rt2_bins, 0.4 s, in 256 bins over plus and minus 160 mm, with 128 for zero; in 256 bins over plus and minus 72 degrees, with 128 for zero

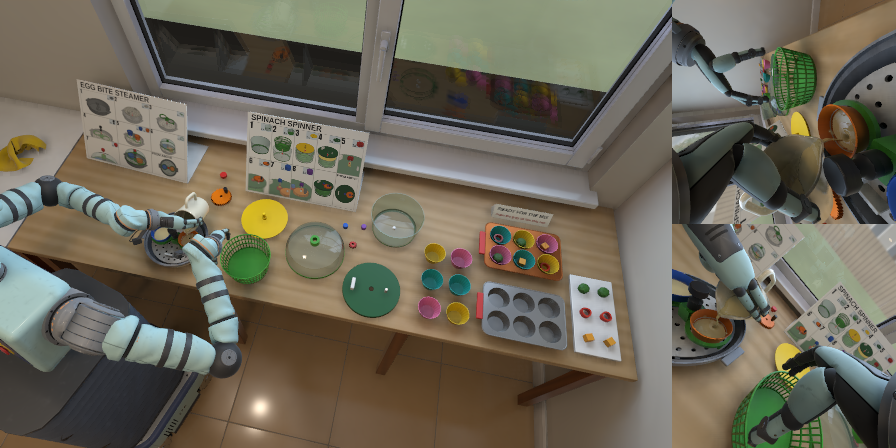R 442 -259 131, -1 0 -100, 96 27 -1, 78, tips 13 -6 104, 18 84 106, 3 85 105. L 490 -96 121, 70 11 -71, -22 97 -7, 79, tips 13 7 104, 19 -87 105, 4 -82 106. Base. Camera 26 -831 1354, 47 21 -86, 45 -89 3

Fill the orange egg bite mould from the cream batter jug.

0 128 128 128 128 128 128 8 128 128 128 128 128 128 128 128 128 128 127 126 128 125 129 53 128 129 128 128 129 128 128 128 128 128 128 128
